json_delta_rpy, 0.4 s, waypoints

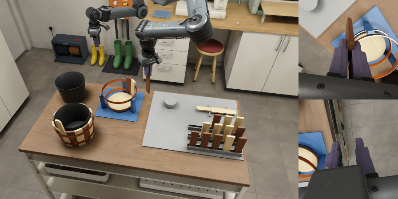R 320 -260 279, 0 0 -100, -72 -70 0, 25. L 292 232 310, 0 0 -100, 98 -21 0, 10. Base. Camera 996 1061 1155, -47 -55 -69, -76 65 1

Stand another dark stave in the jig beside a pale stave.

{"right": {"position": {"x": 0.3, "y": 0.0, "z": 0.4}, "rotation": {"roll": 0.1, "pitch": 0.0, "yaw": 0.0}}, "left": {"position": {"x": 18.4, "y": -113.7, "z": 4.9}, "rotation": {"roll": -0.1, "pitch": 0.2, "yaw": -16.2}, "grip": 0.08}, "base": {"forward": 0.0, "left": 0.2, "turn_left": 0.0}}
